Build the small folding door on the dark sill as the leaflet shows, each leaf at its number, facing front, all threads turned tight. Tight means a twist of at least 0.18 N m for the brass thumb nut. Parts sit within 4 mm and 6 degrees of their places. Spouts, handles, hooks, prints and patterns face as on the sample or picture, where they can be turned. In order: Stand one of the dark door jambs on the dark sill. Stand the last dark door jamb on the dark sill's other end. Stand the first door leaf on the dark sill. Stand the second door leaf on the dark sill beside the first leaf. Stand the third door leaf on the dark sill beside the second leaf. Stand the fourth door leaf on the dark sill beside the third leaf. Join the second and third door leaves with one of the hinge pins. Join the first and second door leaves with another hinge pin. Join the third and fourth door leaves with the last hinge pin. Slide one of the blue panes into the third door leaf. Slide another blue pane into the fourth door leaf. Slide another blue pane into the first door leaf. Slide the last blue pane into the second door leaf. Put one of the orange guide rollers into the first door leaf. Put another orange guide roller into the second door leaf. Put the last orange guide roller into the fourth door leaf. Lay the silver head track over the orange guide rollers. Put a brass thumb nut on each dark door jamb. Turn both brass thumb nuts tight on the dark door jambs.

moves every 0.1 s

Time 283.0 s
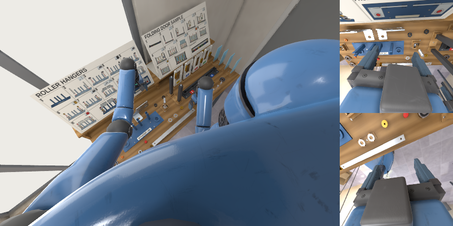C566 R545687347500600500588500547094e541652271 L449673364500600500588500548094e447625285 E471566

R500500500500500500460
R497499499501500500460 L498499497
R491498498502500500460 L494499493501500500500
R481497495502500501500 L487499486502500501500
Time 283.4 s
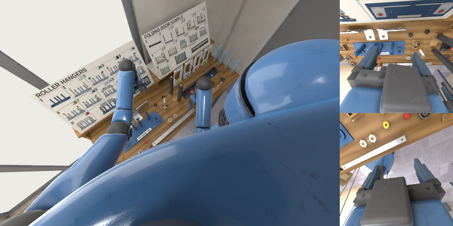C566 R544686346500600501588499547094e540652269 L448673363500600501588500548094e447627283 E471566

R469496491502500502500 L479498477503500502500
R459494488502500502463 L473498469504500502500
R452493486503500502500 L468498463504500503500
R448492486504500503500 L465497461505500503500
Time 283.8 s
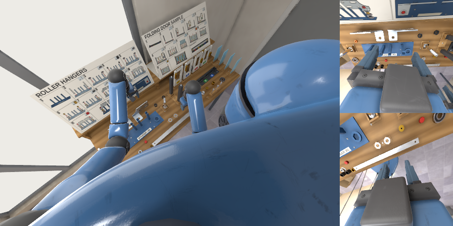C566 R524684341497600506588499547046e542652265 L435672348496600508588500547094e443637270 E471566

R448492486504500503500 L465497461505500503500
R448493486504500503500 L465498461505500503500
R448493487504500503500 L465498462505500503500
R448493487503500503500 L465498462504500503500
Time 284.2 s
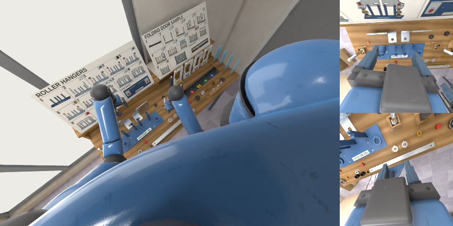C566 R501680335494599512588499547046e545652265 L419671331492598516588499547094e439646253 E471566

R448493487503500503500 L465497461504500503500
R447493487504500503500 L465497461505499503500
R447492487504500503500 L465498461505499503500
R447492487504500503500 L466498461504500503500
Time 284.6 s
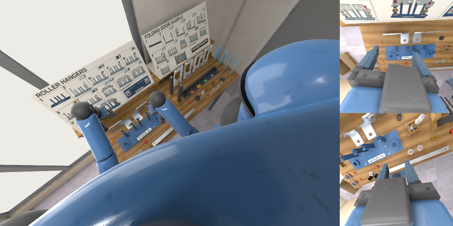C566 R478677330491598518588499547046e541652272 L404670314488597523588499548094e439650238 E471566

R448492487504499503500 L466497462504500504500
R448492487503499503500 L465497462505500504500
R447492487503500503500 L465497461505500503500
R448493486504500503500 L468497464504500503500
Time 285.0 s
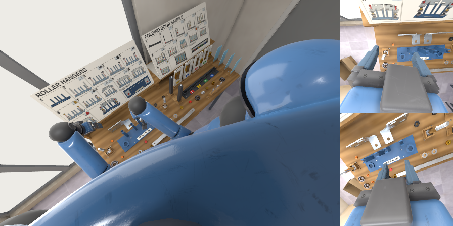C566 R455674324487596524588500548046e529651278 L388668297484594531588500547094e442652226 E471566

R448493486504500502500 L472497469504500503500
R451492488504500502500 L478498476503500502500
R457493489503500502500 L486499484
R468495491502500502500 L493499493500499501500
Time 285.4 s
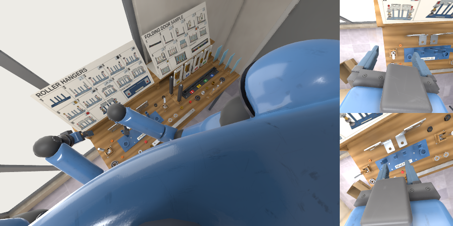C566 R435671319485595529588499547046e515648280 L380667288482592534588500547094e444652223 E471566

R480497495 L498500498500499501500
R491498498
R497498499500499501500 L501499500
hold
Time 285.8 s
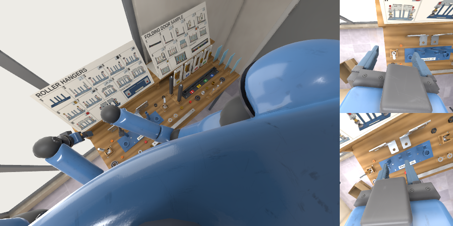C566 R431670318484594530588500548046e511646280 L380667288481592534588500548094e444652222 E471566

R501500500
hold
hold
hold
B500496501
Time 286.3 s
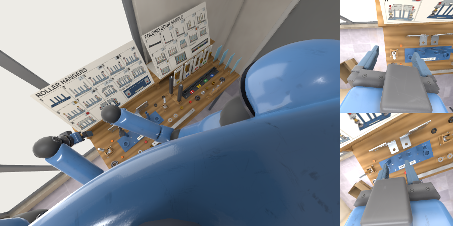C566 R431671318484594530588500548046e511647280 L380667288481592534588500548094e444652222 E471566

B500490502
B500483504
B499477505
B499471506
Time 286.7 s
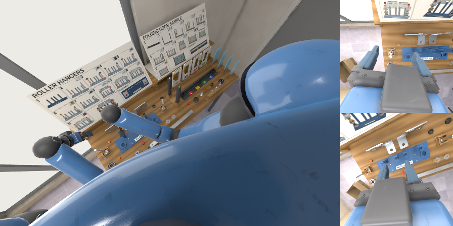C566 R431671318484594530588500548046e511647280 L380668288482592534588500548094e444652222 E471566

B500466508
B500461509
B499456510
B499451511
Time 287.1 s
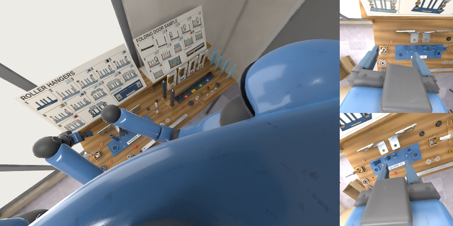C566 R431671318484594530588500548046e510647279 L380668288481592534588500548094e442652222 E471566

B500448512
B500444513
B499441514
B499439514
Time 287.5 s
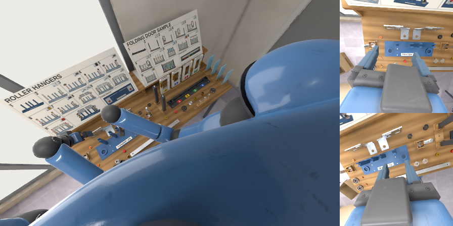C566 R431671318484594530588500548046e508647279 L380667288481592534588500548094e441652221 E471566

B500438514
B500437514
B500438515
B499438515
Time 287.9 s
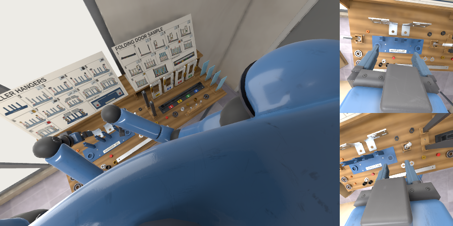C566 R431671318484594530588500548046e508647279 L380667288481592534588500548094e441652221 E471566

B499439514
B499440513
B500442513
B500445513
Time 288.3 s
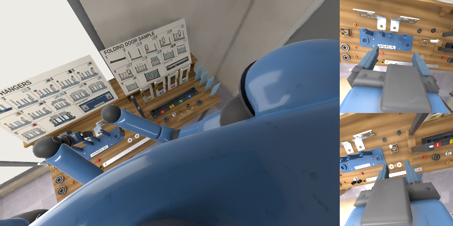C566 R431670318484594530588500548046e508647279 L380667288481592534588500548094e441652221 E471566

B500450512
B499454511
B499458509
B499463508
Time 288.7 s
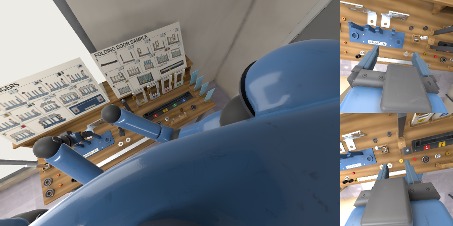C566 R431671318484594530588500548046e509647279 L380667288481592534588500548094e442652221 E471566

B500469507
B500475506
B500480505
B499486503
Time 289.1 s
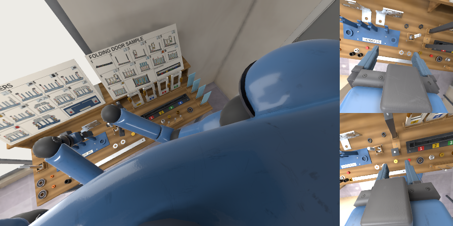C566 R430670318484594529588500548046e510647280 L380667288481592534588500548094e443652222 E471566

B500493502
hold
hold
hold
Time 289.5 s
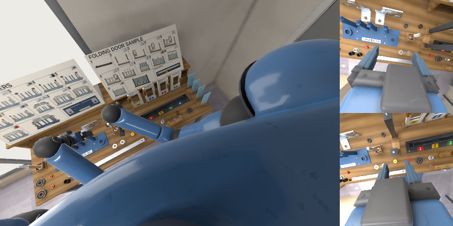C566 R431671318484594530588500548046e511647281 L380667288481592534588500548094e444652222 E471566

hold
hold
hold
hold
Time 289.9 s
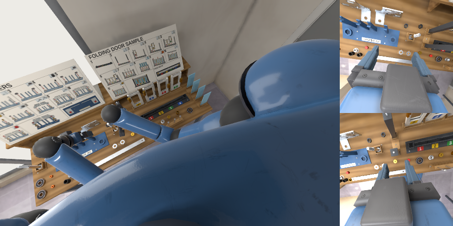C566 R431671318484594530588500548046e511647280 L380667288481592534588500548094e444652222 E471566

hold
hold
hold
hold
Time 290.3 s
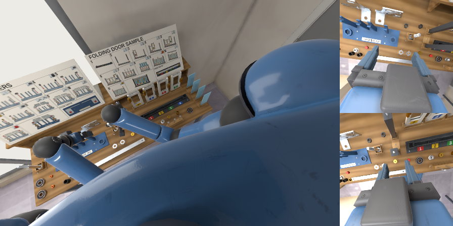C566 R431671318484594530588500548046e511647281 L380667288481592534588500548094e444652222 E471566

hold
R500499500
hold
hold
hold
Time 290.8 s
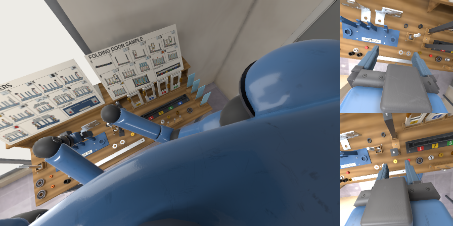C566 R431670318484594530588500548046e511647280 L380667288481592534588500548094e444652222 E471566

E509498
E532491
E563482
E588475
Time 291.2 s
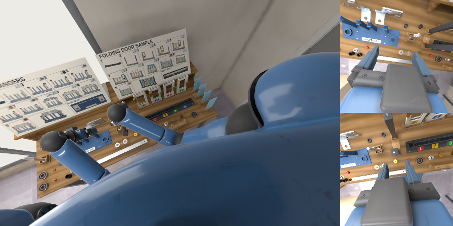C565 R440671325487594531593500538046e516647278 L387668301485592536593500537094e443652228 E478564

E595474
E581478
E551486
hold
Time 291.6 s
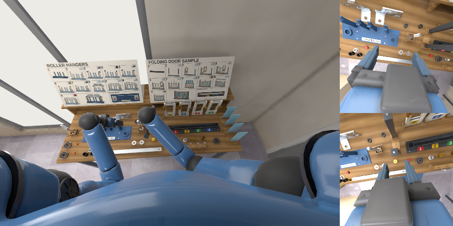C559 R476672338499594534600500503046e530649268 L417669334499592539600500503094e444654247 E498558

hold
hold
hold
hold
hold
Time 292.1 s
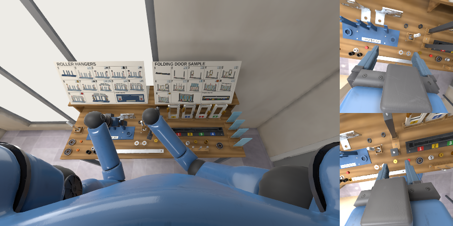C558 R479673339500594534600500500046e531649267 L420670337500592539600500500094e445654248 E500558

R500504503
R499508507
R499515512
R499521516
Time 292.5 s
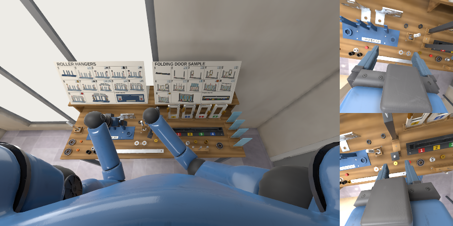C558 R479678343500594534600500500046e531648268 L420670337500592539600500500094e445654248 E500558

R500525516
R500526514
R500526512
R500524511501499500500
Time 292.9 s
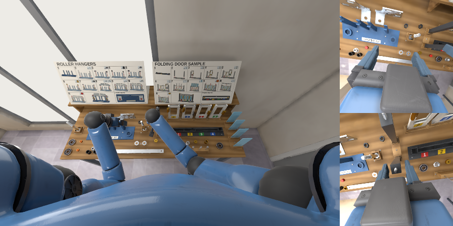C558 R479689349500594534600500500046e531648270 L420670337500592539600500500094e445654248 E500558

R500519508
R500512504
R500505502
hold
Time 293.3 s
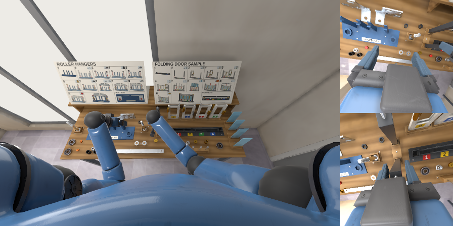C558 R478694351500594534600500500046e531648271 L420670337500592539600500500094e445654248 E500558

hold
R500500499
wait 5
R500500500500500500460
R500500500500500500460
R500499500500500500460
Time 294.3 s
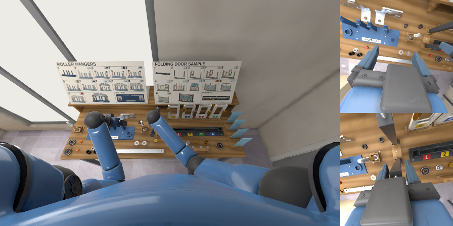C558 R478694351500594534600500500041e531648271 L420670337500592539600500500094e445654248 E500558

R500499500500500500460
hold
hold
R500497500
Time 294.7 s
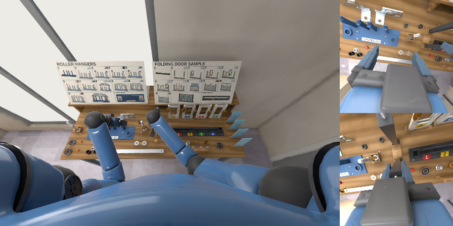C558 R478694350500594534600500500028e531648271 L420670337500592539600500500094e445654248 E500558

R500492500
R500483500
R500475499
R503473499
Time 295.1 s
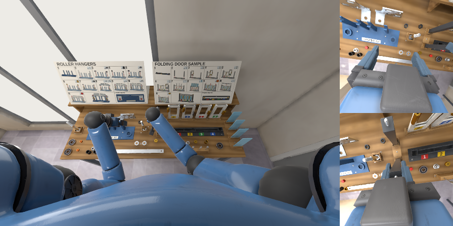C558 R479686350500594534600500501028e530647271 L420670337500592539600500499094e445654248 E500558

R507478500
R514486501
R524494501500501500500
R535499502
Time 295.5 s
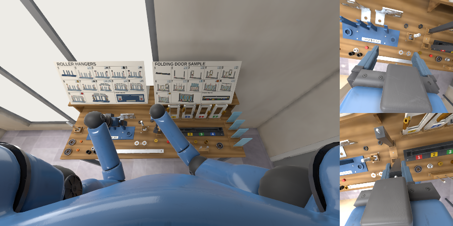C558 R487681351500594534600500500028e533648271 L420670337500592539600500499094e445654248 E500558

R545500502
R550499502
R551499503
R551500503
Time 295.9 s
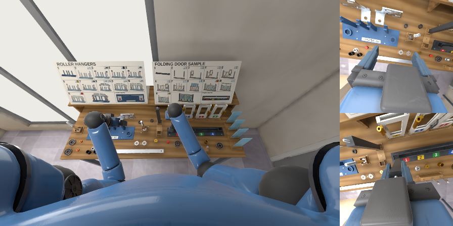C558 R508681352500594534600500500028e542651265 L420670337500592539600500499094e444654248 E500558

R551500503
R551499503
R551499502
R551500502
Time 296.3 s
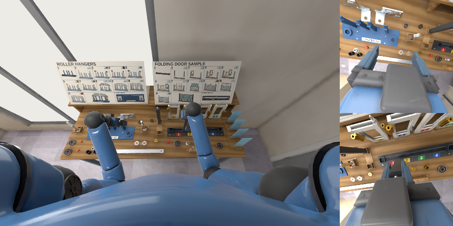C558 R531681353500594534600500500028e549653260 L420670337500592539600500499094e445654248 E500558

R551500503
R551500503
R551499503
R551499502
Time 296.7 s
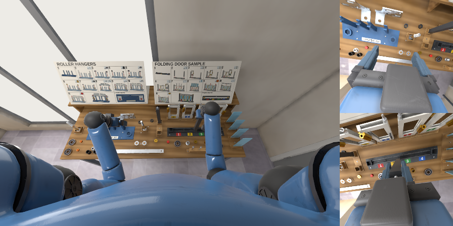C558 R554681354500594534600500500028e553653259 L420670337500592539600500499094e444654248 E500558

R551499502
R551499503
R551499503
R551500502
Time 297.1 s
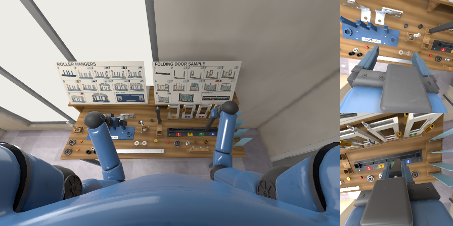C558 R576681355500594534600500500028e557653262 L420670337500592539600500499094e445654248 E500558

R551499503
R549499503
R547499502
R539500502
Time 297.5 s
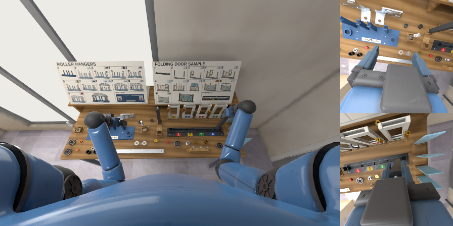C558 R598681356500594534600500500028e563651267 L420670337500592539600500499094e444654248 E500558

R529502501
R518505500
R508507500
R502506500
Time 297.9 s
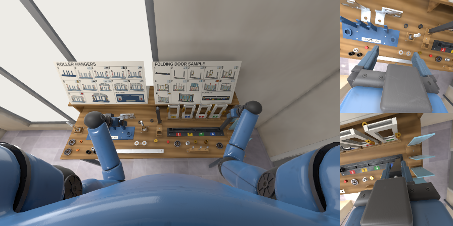C558 R604684356500594534600500500028e567650269 L420670337500592539600500499094e444654248 E500558

R500503500
R500500500
hold
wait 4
R499500500
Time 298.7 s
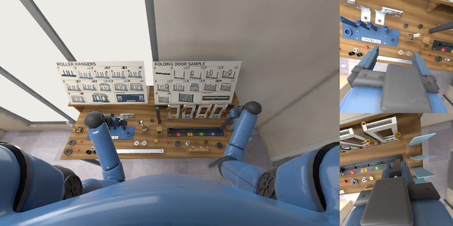C558 R605685357500594534600500500028e567650269 L420670337500592539600500500094e444654248 E500558

R499502501500499500500
R499504501
R500504501
R500505500
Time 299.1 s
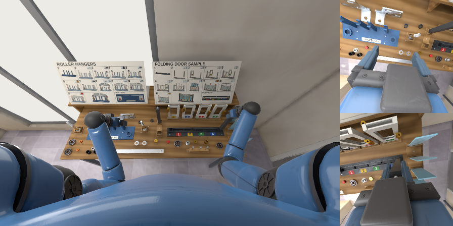C558 R604687357500594534600500501028e567650269 L420670337500592539600500500094e444654248 E500558

R500505499
R500505499
R500504499
R500505499
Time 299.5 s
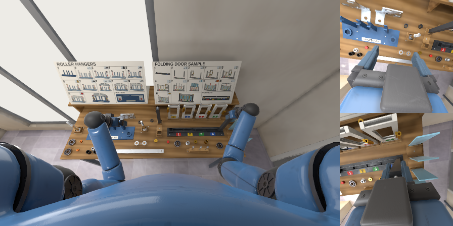C558 R604689357500594534600500501028e566650269 L420670337500592539600500500094e444654248 E500558

R500505500
R500505500
R499505500
R499505499
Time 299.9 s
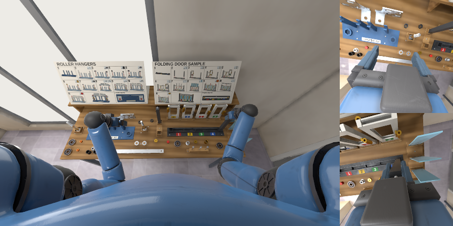C558 R604692357500594534600500501028e566650268 L420670337500592539600500500094e444654248 E500558

R500505499
R500504499
R500503500
R500503500
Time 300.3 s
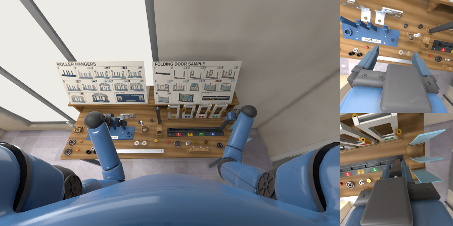C558 R604694357500594534600500500028e566650268 L420670337500592539600500500094e444654248 E500558

hold
hold
R500501499500500500518
hold
hold
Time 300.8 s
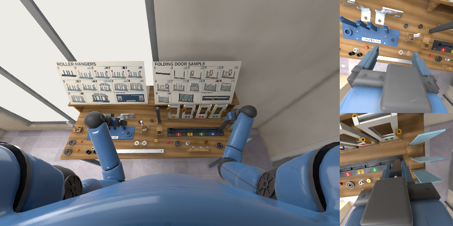C558 R604694357500594534600500500031e566650268 L420670337500592539600500500094e445654248 E500558

hold
hold
hold
R500496499
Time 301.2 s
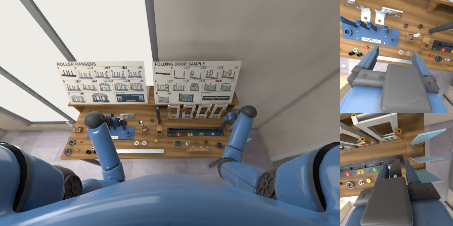C558 R604694357500594534600500501046e566650268 L420670337500592539600500500094e444654248 E500558

R500491497
R500482494
R500471490
R500466489
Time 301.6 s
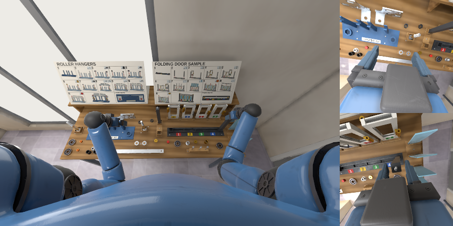C558 R604684354500594534600500501046e566651267 L420670337500592539600500500094e444654248 E500558

R500466491
R497472495
R492482499
R482492502
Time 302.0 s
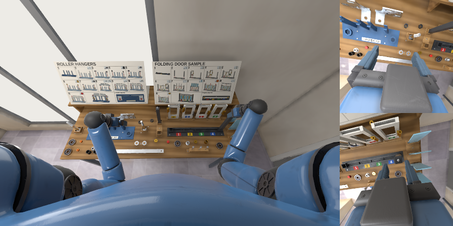C558 R602674352500594534600500500046e566650268 L420670337500592539600500500094e444654248 E500558

R470497504
R458499505
R450499506
R447500506
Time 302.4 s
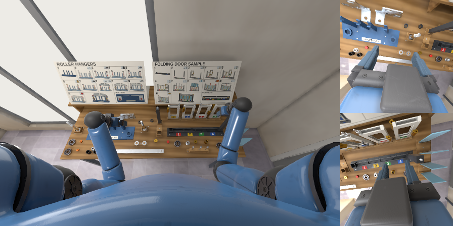C558 R583674354500594534600500500046e561652266 L420670337500592539600500500094e445654248 E500558

R446500507
R447499507
R447500506
R446500506
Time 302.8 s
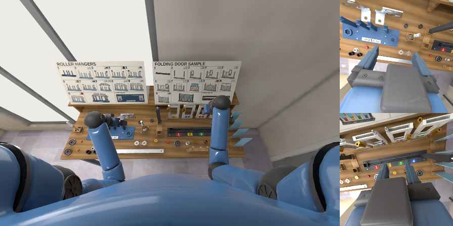C558 R562673357501594534600499500046e555652265 L420670337500592539600500500094e445654248 E500558

R446500507
R446499507
R446499507
R446499507
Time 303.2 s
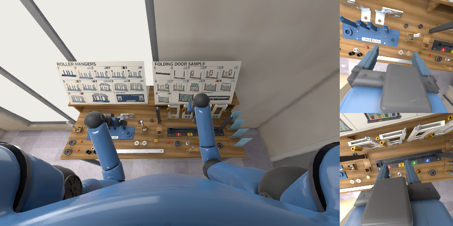C558 R535673361501594534600499500046e549651269 L420670337500592539600500500094e445654248 E500558

R446500507
R447499507
R447499507
R446500506
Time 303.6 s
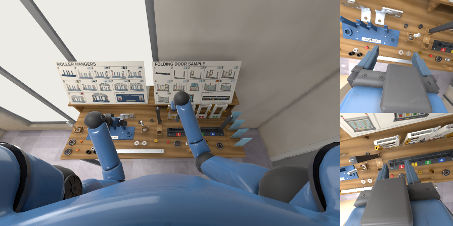C558 R511673364500594534600499500046e541648275 L420670337500592539600500500094e444654248 E500558

R446500506
R447499506
R448499507
R454499506
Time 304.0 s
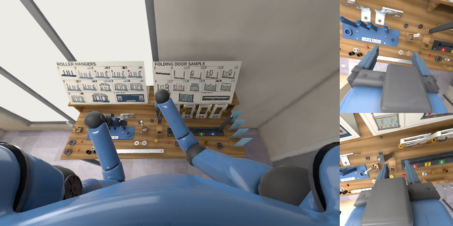C558 R488673367501594534600499500046e530643282 L420670337500592539600500500094e445654248 E500558

R463500504
R474504503
R486511502
R495518503
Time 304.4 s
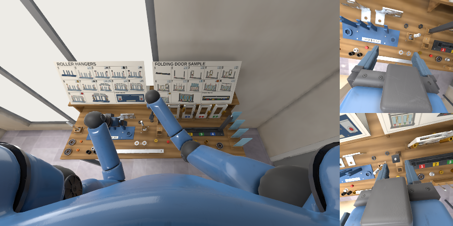C558 R478677369500594534600499500046e524639286 L420670337500592539600500500094e445654248 E500558

R499526507
R500530511
R500530512
R500526511
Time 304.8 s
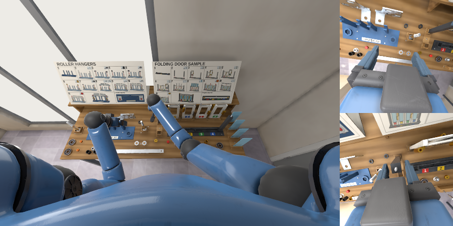C558 R478690373500594534600500500046e524638287 L420670337500592539600500500094e444654248 E500558

R500519508
R500510504
R501503501
hold
